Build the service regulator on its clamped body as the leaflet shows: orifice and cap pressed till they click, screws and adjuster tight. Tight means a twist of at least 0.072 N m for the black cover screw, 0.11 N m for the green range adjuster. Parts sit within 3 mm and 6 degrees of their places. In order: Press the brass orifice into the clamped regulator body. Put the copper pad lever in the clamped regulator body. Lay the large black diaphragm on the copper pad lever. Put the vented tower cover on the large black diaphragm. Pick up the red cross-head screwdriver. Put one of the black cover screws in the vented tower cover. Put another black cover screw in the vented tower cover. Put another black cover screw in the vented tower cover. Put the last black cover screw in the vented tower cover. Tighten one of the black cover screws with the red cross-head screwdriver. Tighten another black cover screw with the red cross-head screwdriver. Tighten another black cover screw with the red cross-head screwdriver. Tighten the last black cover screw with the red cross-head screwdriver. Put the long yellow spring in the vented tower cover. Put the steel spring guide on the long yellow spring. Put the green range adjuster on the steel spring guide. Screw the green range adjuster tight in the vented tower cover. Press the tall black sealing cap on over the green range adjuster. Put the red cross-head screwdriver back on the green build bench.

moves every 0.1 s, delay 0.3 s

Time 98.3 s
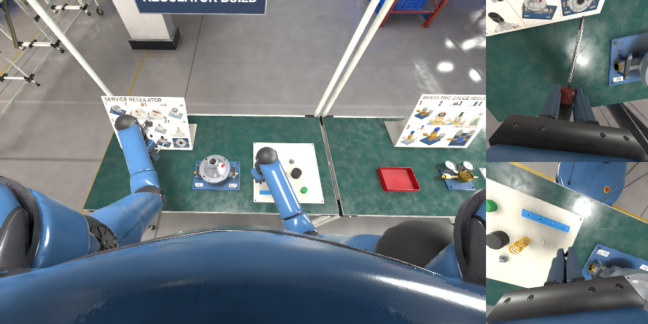C563 R517704328501600500414501449008e548650256 L395697354502600494592496462027e428640286

R450498509500494501500
R451502508500493501500
R458506507500492501500
R468510505500492501500
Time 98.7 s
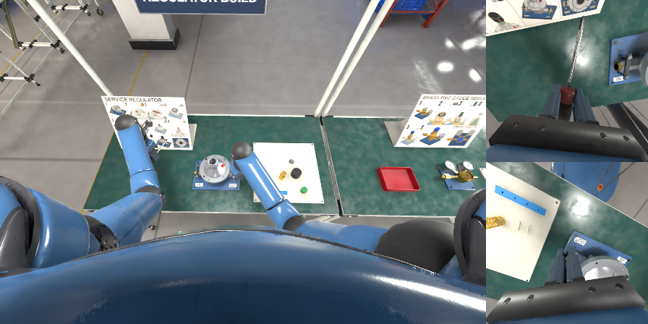C563 R494702332501600500419501442008e537646267 L395697354502600494592496462027e428640286

R482512503500495501500
R494512501500497500500
R500507500
hold
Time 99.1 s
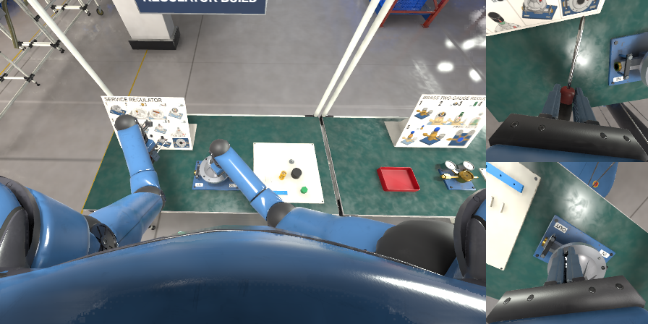C563 R478705335500600500426500433008e529642274 L395697354502600494592495462027e428640286

hold
R500500500
hold
hold
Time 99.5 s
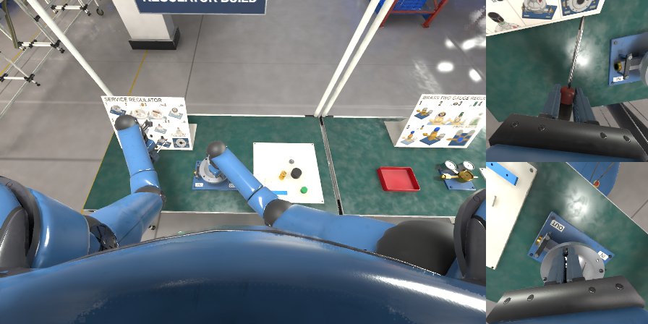C563 R477708335501600500427500432008e528642274 L395697354502600494592495462027e428640286

hold
hold
hold
hold
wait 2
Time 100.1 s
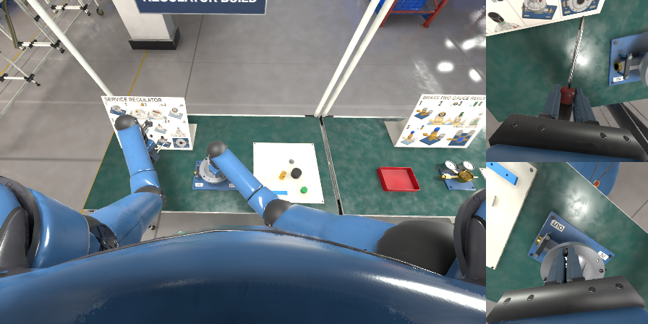C563 R477708335501600500427500432008e528642274 L395697354502600494592495462027e428640286

R501503500
R501507500500500501500
R500508500
R500507499
R500506499
R500505500
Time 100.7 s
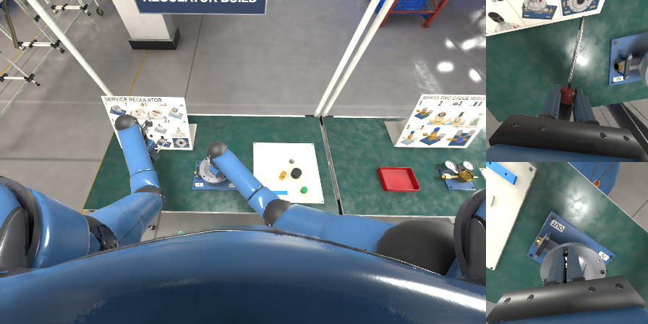C563 R477710335500600500427500432008e528642274 L395697354502600494592495462027e428640286

R500503500
hold
hold
R501500500500500500515
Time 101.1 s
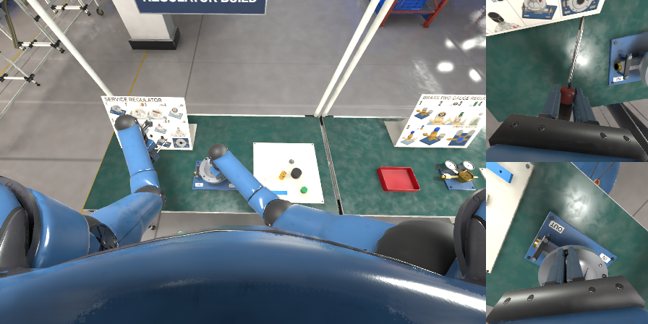C563 R477713335500600500427500432008e528642275 L395697354502600494592495462027e428640286

R501500500500500500508
hold
hold
hold
hold
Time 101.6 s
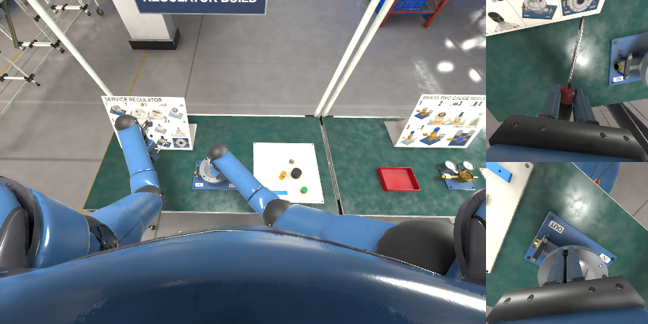C563 R477713335500600500427499432010e528642275 L395697354502600494592495462027e428640286

hold
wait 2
R499487500501500500530 L500509500502500499500
R499473500501498500500 L499520500504502499500
R497461500501490501500 L495523501508510503500
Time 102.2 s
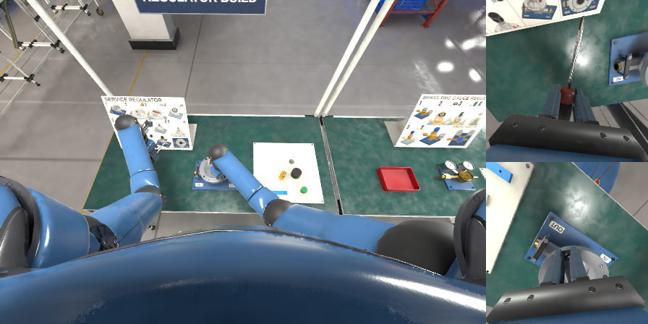C563 R477713335500600500427500432016e528642275 L395697354502600494592495462027e428640286

R493453499501481503500 L490522502513517508500
R486450499501473504500 L486523503516522512500
R480451499501468503500 L483523503516525515500
R472455498501464503500 L481521502514525517500
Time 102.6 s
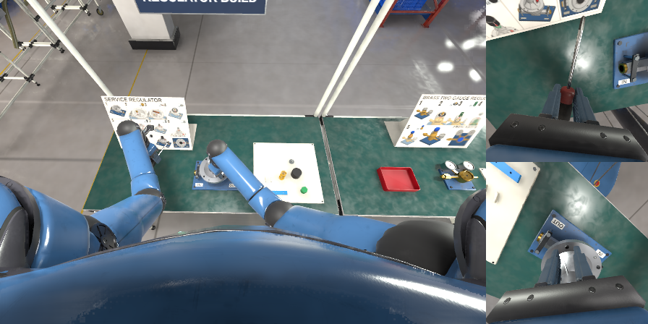C563 R476699335498600501434500424041e529642273 L393705355500600502588501452027e430643280

R465460497501462504500 L482518502513525519500
R461463496501461505500 L486514500512524522500
R460466494501461505500 L491509497510523524500
R460470492500461505500 L498502494508522526500
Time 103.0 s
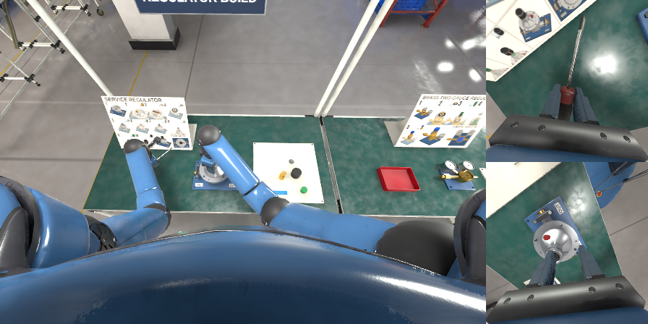C563 R466679335492600501480499402046e522638278 L386715356484595528561532428027e434647270

R462476491500461505500 L506496491506520527500
R467485492500464505500 L515490488504519528500
R474495493499469505500 L522485485503517529500
R483501496499479504500 L528482484501514528500
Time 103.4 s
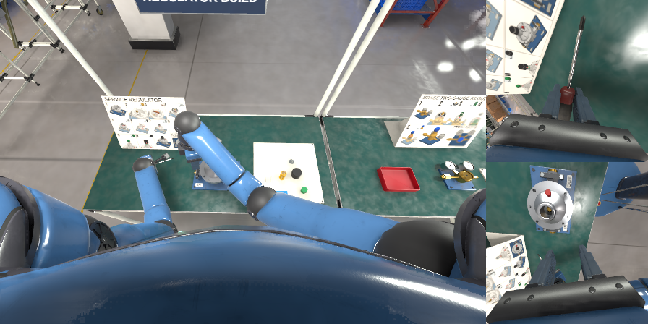C563 R448665332485599494539500408046e511629284 L383719354465580549517557420027e442651256

R489504497499488503500 L532479483500512527500
R494504499500494502500 L535478482499511527500
L537477482498509526500
L538475481497507527500
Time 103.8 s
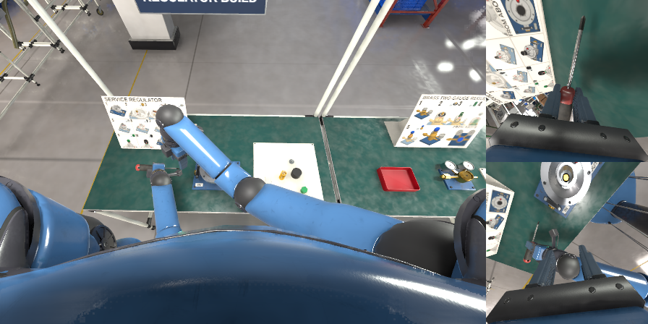C563 R438663330483598487572503431046e506624286 L394712348448559561473557422027e449651238

L540474480496506530500
L540474480495505532500
R500500500 L538475480495503532500
L533478482494501532500
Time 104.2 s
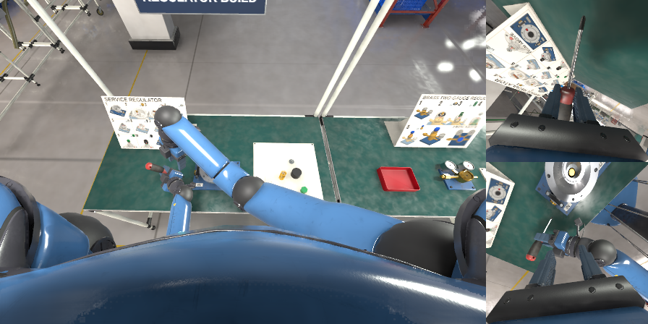C563 R437664330483598486574504433046e505624286 L410702339436538567443535426027e444649225

L526483485494499530500
L518489489495498524500
L511494493496498517500
L505497496497498510500
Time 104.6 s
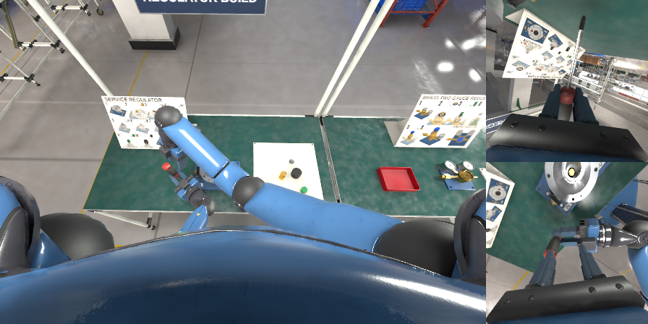C563 R437664330483598486574504433046e506624286 L426692331428510569431497428027e436649228

L501498498499499505500
hold
L500500500
hold
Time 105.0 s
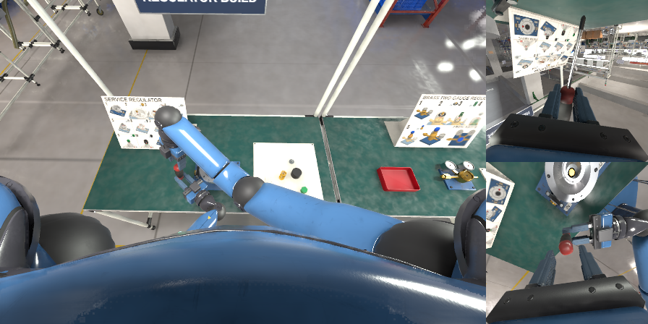C563 R437664330483598486574504433046e505624286 L430689328426497567435478427027e436649232

hold
R498511498
R495523497
R494530496
R494532495
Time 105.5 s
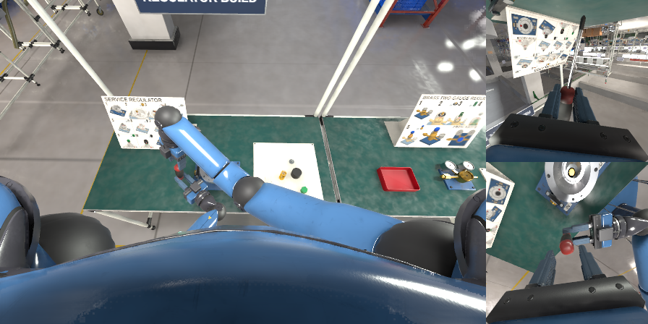C563 R436664330482598487574504433046e506624286 L430689328426497567435478427027e437649232

R495531495
R495527496
R497520497
R498513498
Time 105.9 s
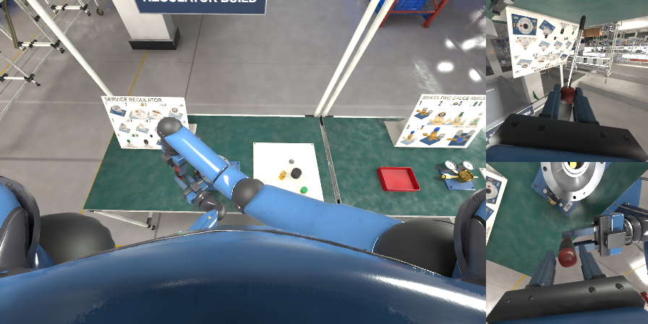C563 R434678328483598486574503433046e505625284 L430689328426497567435478427027e437650232

R499506499500500500500
hold
hold
R500500500500500500460
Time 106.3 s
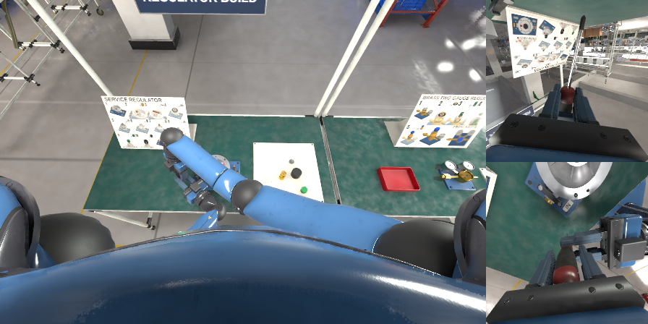C563 R433686327483598486574504433046e504625284 L430690328426497567435478427027e437649232

R500500499500500500460
R500500499500500500460
R500500500500500500460
R500500500500500500500
hold
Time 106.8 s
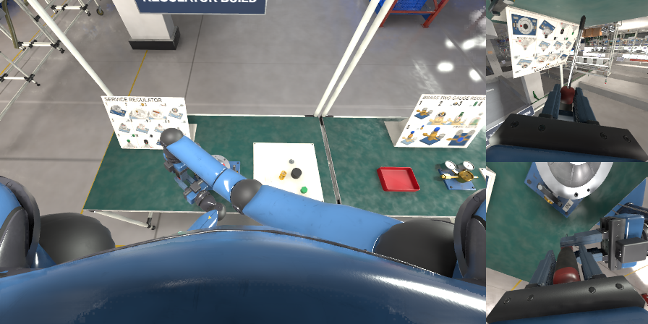C563 R433686327483598486574503433034e504625284 L430690328426497567435478427027e437650232

hold
hold
L500499499500499500522
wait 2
L500500500500500500500
hold
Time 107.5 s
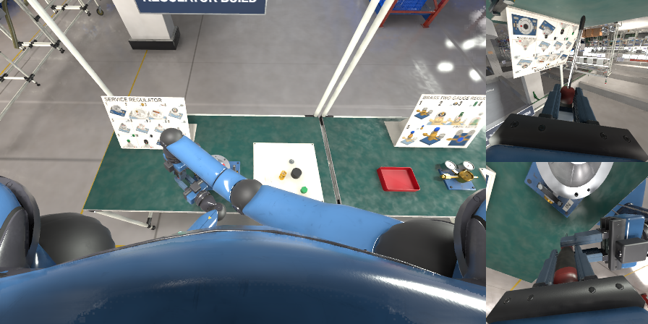C563 R432686327483598486575503434031e504624284 L430689328426497567435478427027e437649232

hold
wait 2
L506500494
L513500488
L516500486
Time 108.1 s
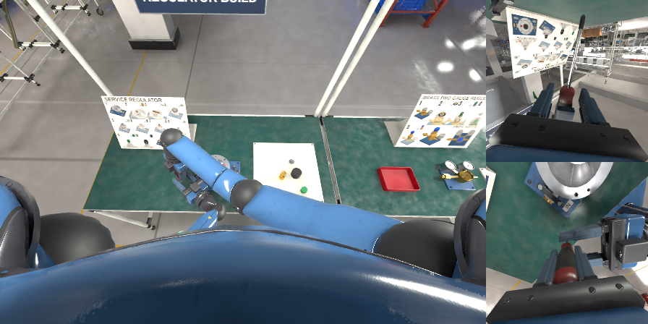C563 R432686327483598486574503433031e504625284 L430689328426497567435478427049e437649232

R502499501500499500500 L514500486
R507495511502493500500 L507500484
R514490522505485499500 L500501482
R521483533507479498500 L497503485
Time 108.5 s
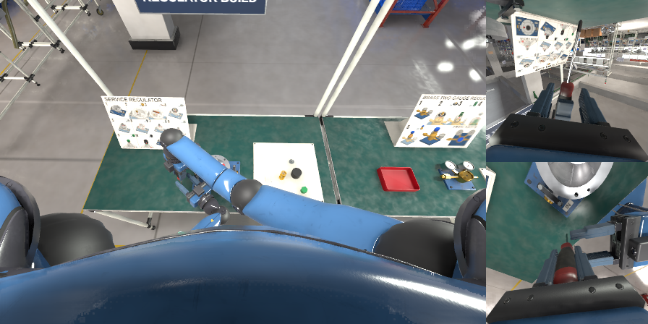C563 R433686327483598486575503433031e504625284 L436690323426497567435478427049e434649233

R526478541508475497500 L497505490
R528477544507473497500 L498503495
R528481543506473496500
R527487541506474496500 L500500500
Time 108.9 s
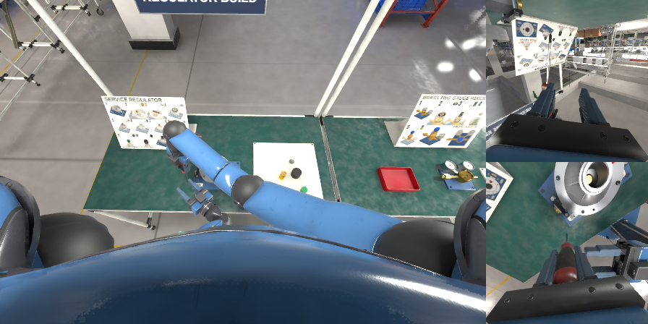C563 R440681338488599490589507455031e506621290 L436691316426497567435478427049e430649232

R524495538506475496500
R518502528505480497500
R511505517503486497500
R505504507502493498500
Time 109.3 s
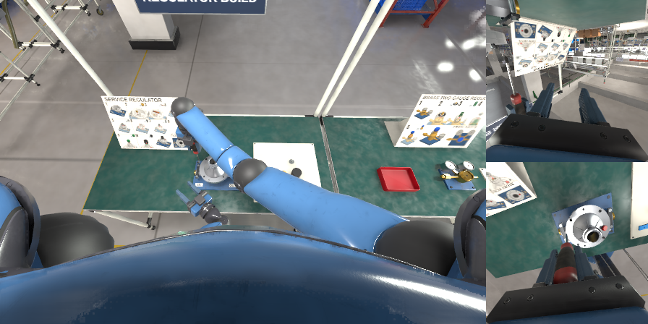C563 R452674357496600496600503494031e507614299 L435691315426497567435478427049e430649232

hold
hold
hold
hold
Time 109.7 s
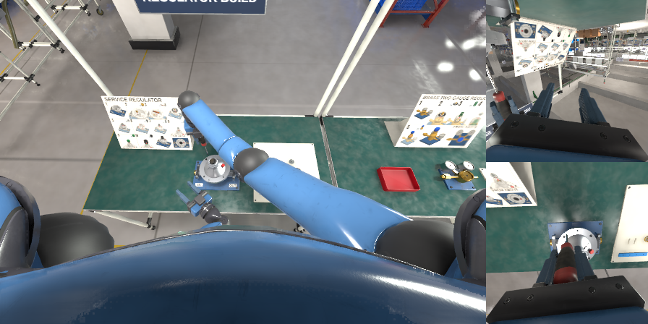C563 R457676363500600500599500512031e507612301 L436691315426497567435478427049e430649232

R500500500
hold
hold
R497500494
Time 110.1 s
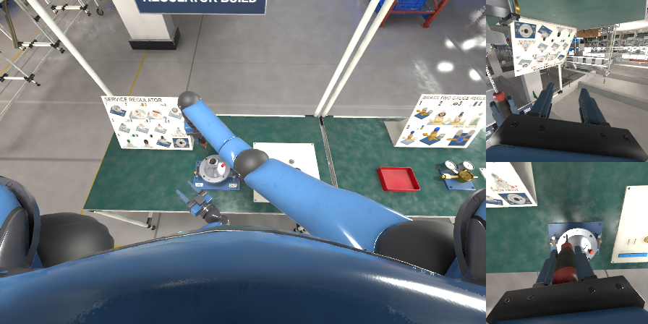C563 R456676363500600500599500512031e507612301 L435691315426497567435478427049e430649232

R494501488
R494504489
R497506494
R499507497
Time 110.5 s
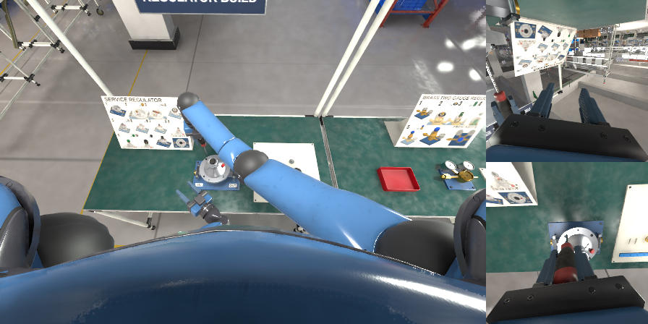C563 R455676361500600500599500512031e507614300 L435691315426497567435478427049e430649232

R500506499
R500505500
R500505500500503500500
R500505500500521500500
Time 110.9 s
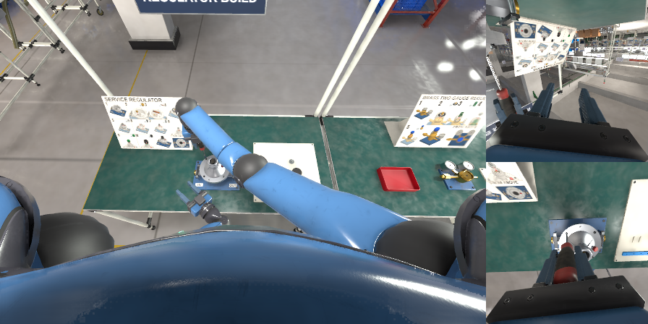C563 R454679359500600500599500512031e506614299 L436691315426497567435478427049e430649232

R500505500500541500500
R499505500500550500500
R499505500500551500500
R500505500500551501500
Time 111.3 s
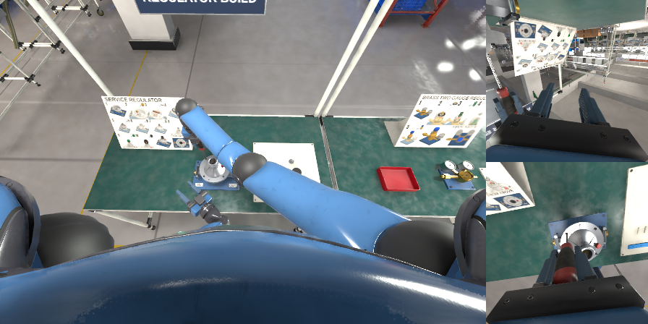C563 R454679360500600500598500480031e506614300 L435691316426497567435478427049e430649233

R500505500500551501500
R499505501500551500500
R499505501500551500500
R500505501500551500500
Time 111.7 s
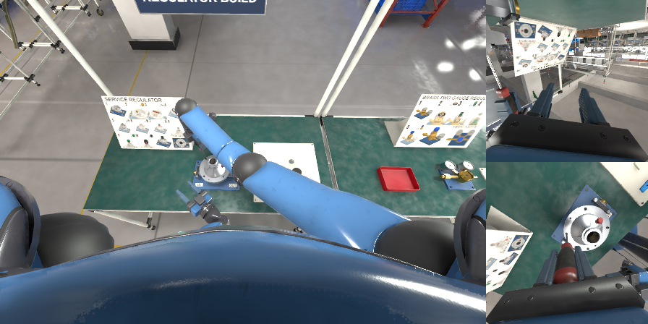C563 R453679360500600500556500417031e506613300 L435691316426497567435478427049e430649232

R500505501500551501500
R500505501500551501500
R500505501500551500500
R500504501500551500500
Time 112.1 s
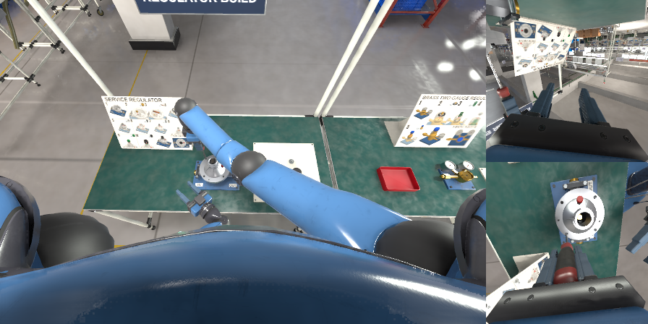C563 R453679360500600500482500402031e505612300 L435691316426497567435478427049e430649232

R501504501500551500500
R501504501500551500500
R501504501500551500500
R502504500501551500500
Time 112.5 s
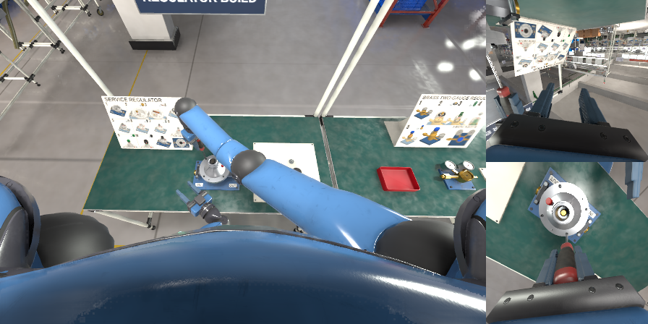C563 R453679360500600500418500442031e505612301 L435691316426497567435478427049e430649232

R502504500501551500500
R502503500500551500500
R502503500500551500500
R501503500500551500500
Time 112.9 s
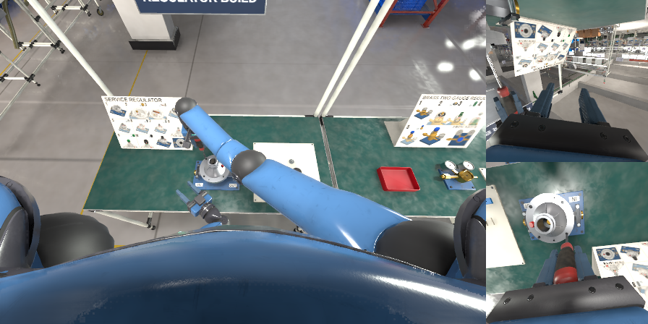C563 R454679361501600500401501516031e505612300 L435691316426497567435478427049e430649232

R501503500500551500500
R501503499500551500500
R501503499500552500500
R501503499500551500500
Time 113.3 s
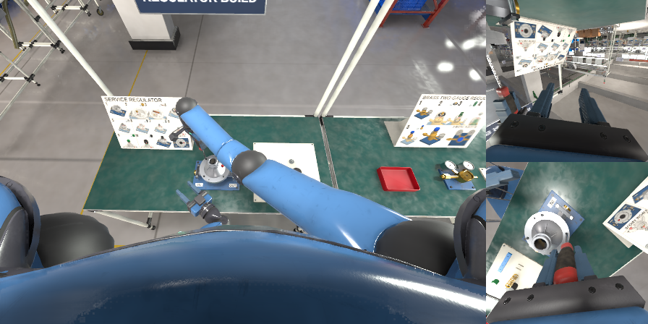C563 R454679361501600500441501581031e505612301 L435691316426497567435478427049e430649232

R501503499500551500500
R501503499500551500500
R501503499500548500500
R501503499500530500500
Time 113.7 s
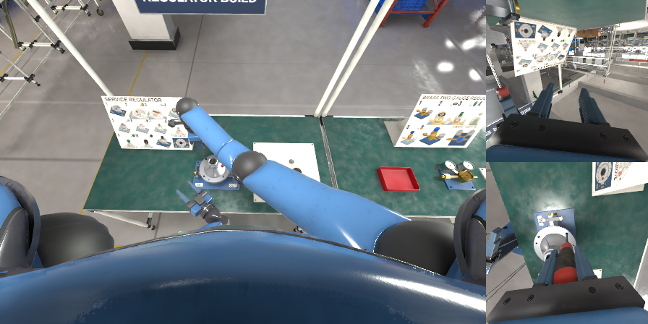C563 R454679360500600499515500599031e506613300 L435691316426497567435478427049e430649232

hold
hold
hold
R500499500
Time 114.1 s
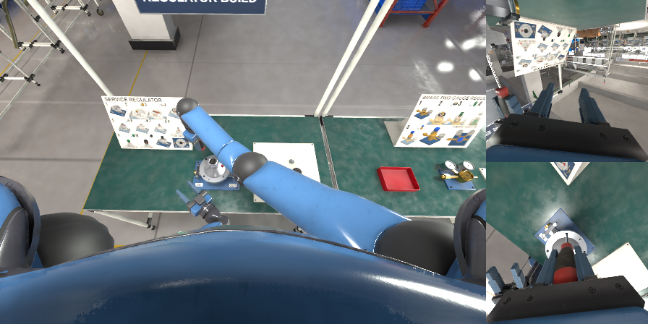C563 R454679360500600499557500582031e506613300 L435691316426497567435478427049e430649232

R500496500500497500500
R500496500500477500500
R501498500500456500500
R501498501500448500500
R500499501500447500500
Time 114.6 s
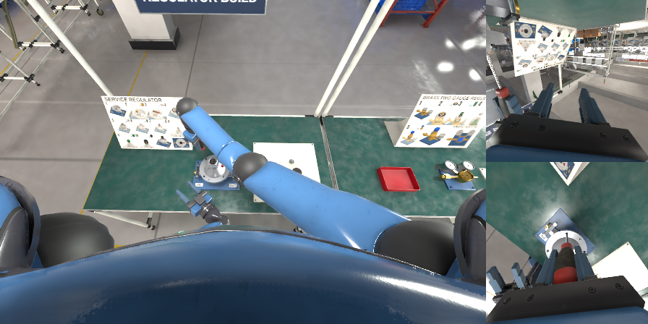C563 R454678360500600500551500586031e506614299 L436691315426497567435478427049e430649232

R499500501500446500500
R499500501500446500500
R499499501500446500500
R499499500500446500500
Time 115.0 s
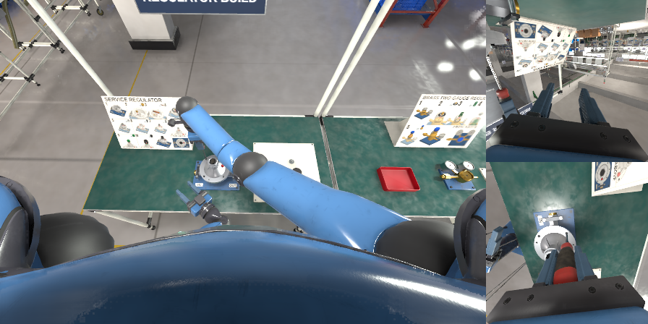C563 R454678360500600500475500597031e506613300 L435691315426497567435478427049e430649232

R499499500500446500500
R499499500500446500500
R499499499500446500500
R499500499500445500500
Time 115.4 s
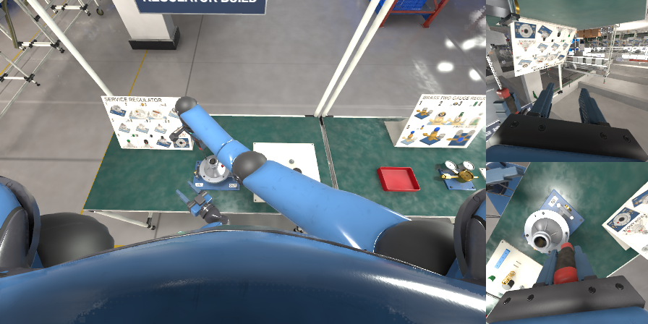C563 R454678360500600500411500546031e506613300 L436691315426497567435478427049e430649232

R500500499500445500500
R500500499500446500500
R500500499500446500500
R499499499500446500500
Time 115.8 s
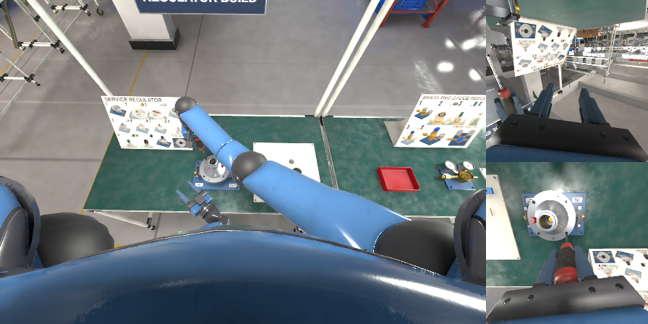C563 R454678360500600500406500465031e506613300 L436691315426497567435478427049e430649232

R500499499500446500500
R500499498500446500500
R500500498500446500500
R500500499500446500500
